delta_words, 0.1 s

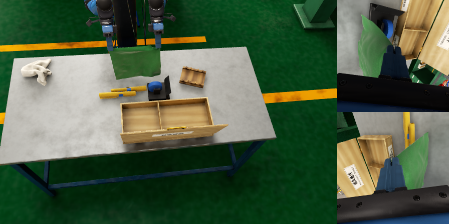R -212 1155 993, 10 85 -52, -15 53 84, 2. L 35 1165 1037, 10 85 -52, 15 -53 -83, 2. Base. Camera 2312, 7 88 48, 100 -8 0

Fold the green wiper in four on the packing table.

R right 2 down 7 near 12 tipaway 1 close 2 L right 3 down 16 near 12 tipaway 1 close 2 B500500500
